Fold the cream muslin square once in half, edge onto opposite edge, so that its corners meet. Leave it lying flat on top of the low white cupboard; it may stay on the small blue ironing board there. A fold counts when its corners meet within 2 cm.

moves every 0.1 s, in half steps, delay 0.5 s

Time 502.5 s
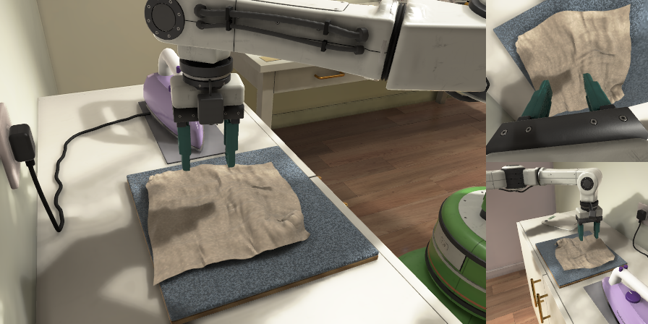C532 R491584380499600500596501527055e567527343

hold
hold
R506500499499516498479
R513502495499530498500
R515504493500538500500e511498491
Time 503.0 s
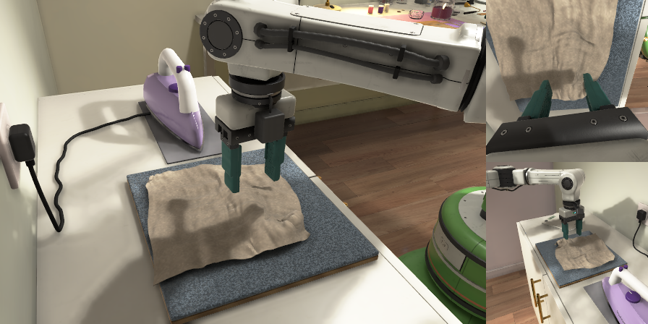C532 R505587373499600500587501549055e577530333

R516504495500540500500e513498490
R516502495500540500500e513498490
R516502492502540499500e513500490
R517502494502540499500e514498489
R516504495500540500500
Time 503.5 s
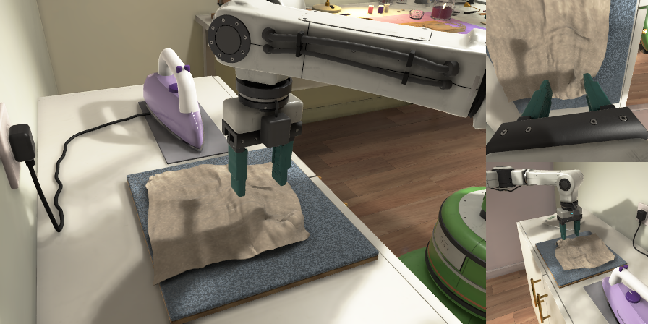C532 R507587372500600500593500537055e579530332

R515504493500540500500
R516504495500540500500
R517502494500540500500
R517502494500540500500
R516504495500540500500e514492489
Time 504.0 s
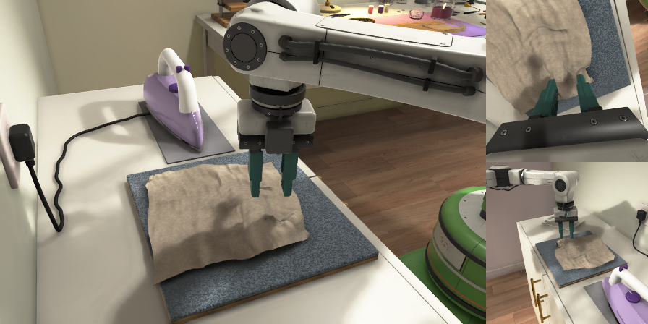C532 R511588371500600500600500501034e583530329

R515504493500538500500e512496493
R515502493500538500500e512498493
R513502495500534500500
R508502498500520500500
hold
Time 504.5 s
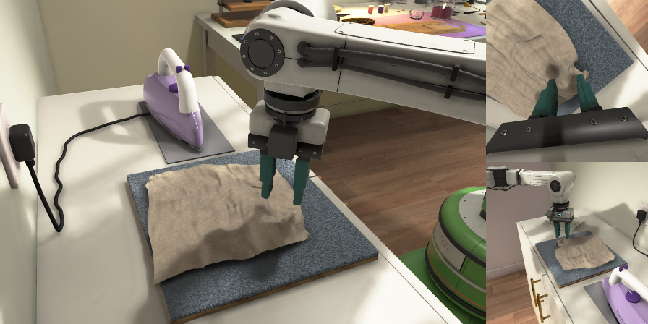C532 R515589369500600500593500464034e586530326

R503500501
hold
R500500500
R505502497500492500506
R518508487500478500500
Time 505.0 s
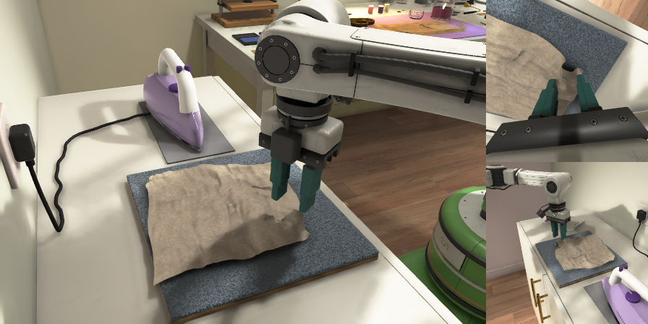C532 R518590368500600500581500441034e589530325

R525514483500468500500
R523518484500462500500
R519524489500466500500
R515532491500474500500e517518494
R513536495501482502500e514518496
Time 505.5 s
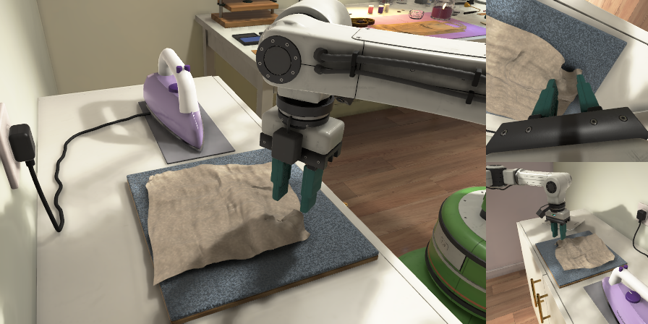C532 R519590368500600500583500444034e591530324

R512536497e514516496
R511532498
R508522498
R506514499
hold
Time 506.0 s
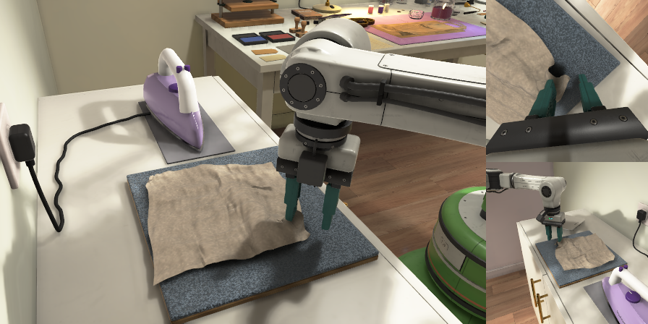C532 R524597364499600500595501470040e596535322

hold
hold
R502504499500500500460
hold
hold
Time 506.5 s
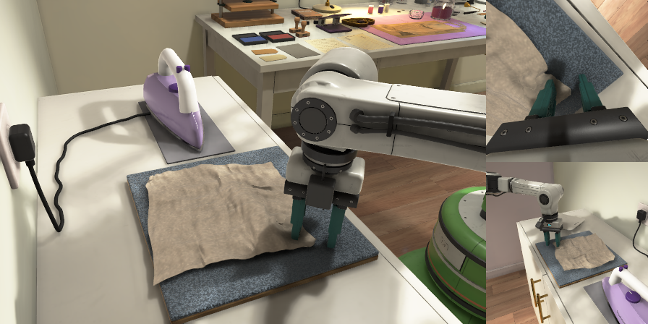C532 R526603364498600501596502472040e598538322

hold
hold
hold
hold
hold
hold
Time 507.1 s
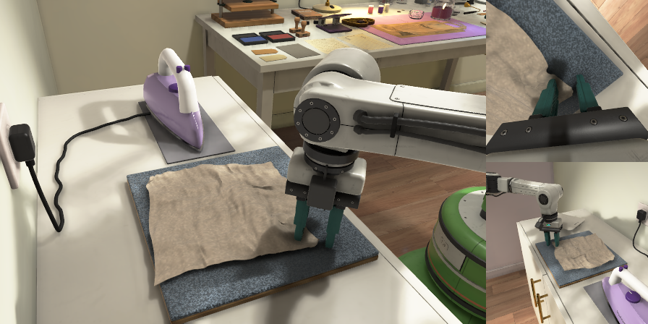C532 R526603363498600501596503472024e599538321

hold
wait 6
R506498494499506498500
R510490489498512497500
R513488483499514498500
R514490480499514498500
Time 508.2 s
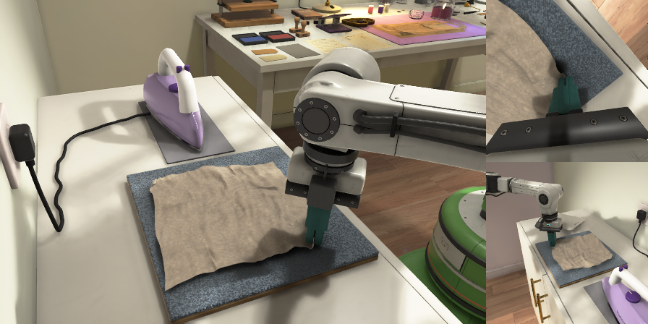C532 R527603363498600501596502472001e599538321

R514494480499514498500
R511496484499510498500
R507498489500506500500
hold
hold
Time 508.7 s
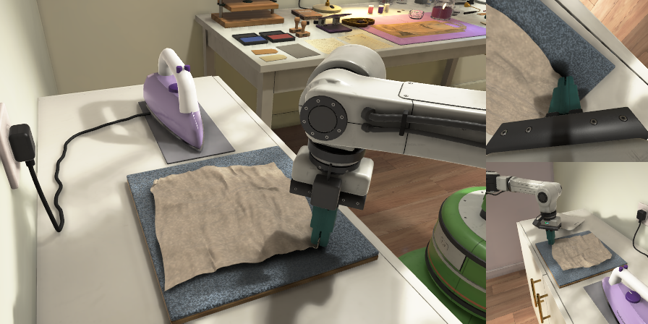C532 R529601360499600500593501463001e601536320

hold
R485484507500504500500
R469468514500508500500
R453458523500512500500e450474518
R443456529499514498500e440470524
R436462534499520498500e429472533
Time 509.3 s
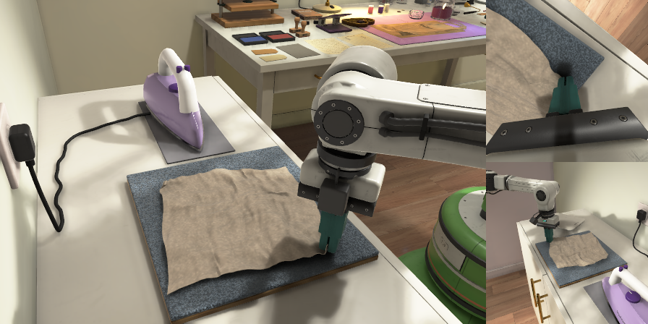C532 R531601358500600500591500458001e603536319

R434472537498526497500e426476540
R433478540497528495500
R435484543494530494500
R441494542492534495500
R452498540492536495500
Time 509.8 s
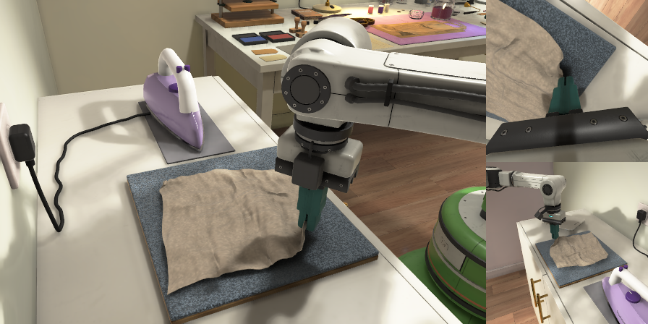C532 R520592363500600500587500450001e590530324

R460502538492536495500
R464502538492536495500e451488550
R474504534491536493500e459488545
R484504531490536495500e469488537
R497506525488536496500e479492527
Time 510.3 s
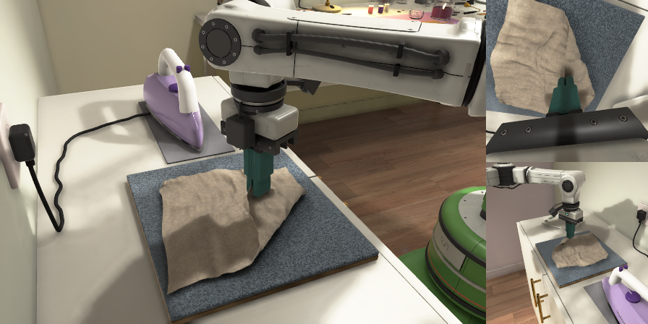C532 R503588373505600495569493428001e571526338

R505506525486536497500e487488517
R516508527486536497500
R523510531486534497500
R526508531486532497500
R522508529489528497500
